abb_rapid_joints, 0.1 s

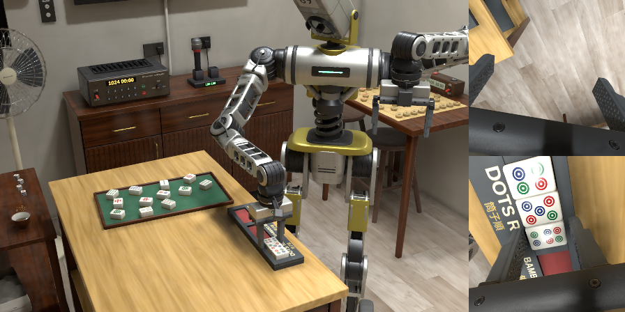R joints 58 17 -63 64 -124 90 4, 532 -117 35, 0 0 -100, 59 -81 0, 48. L joints 122 32 -107 74 -65 98 -140, 506 197 377, 0 0 -100, 0 100 0, 110. Torso joints 449. Base. Camera 1840 98 903, -88 -21 -42, -22 97 -2
T_ROB_R: MoveAbsJ [57.9,16.5,-63.1,63.8,-124.4,89.7,3.9], vmax, fine, tool0;
T_ROB_R: g_MoveTo 48.1;
T_ROB_L: MoveAbsJ [121.7,32.2,-106.7,74.0,-64.8,98.3,-140.3], vmax, fine, tool0;
T_ROB_L: g_MoveTo 110.0;
Set_torso [449.1];
Set_base [0.0,0.0,0.0];

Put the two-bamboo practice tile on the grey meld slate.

T_ROB_R: MoveAbsJ [58.3,16.8,-62.9,64.5,-124.1,90.4,4.2], vmax, fine, tool0;
T_ROB_R: g_MoveTo 53.1;
